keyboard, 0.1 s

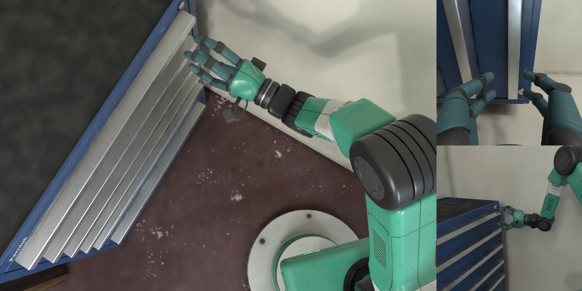R -44 785 325, -86 3 51, -4 -100 -1, 50, tips 18 -33 147, 18 33 147, -18 33 147, -18 -33 147. Camera 964, 0 99 17, 100 0 0

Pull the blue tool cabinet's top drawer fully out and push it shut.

> a1 x1
